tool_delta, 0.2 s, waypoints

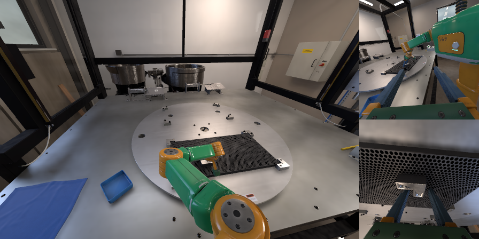R 124 535 468, -9 84 54, -99 0 -17, 50. L -273 334 8, 87 7 49, 48 6 -87, 80. Camera 1482, 0 51 86, 100 0 0

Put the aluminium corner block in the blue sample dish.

R500499500500500500460 L500500500500500500500
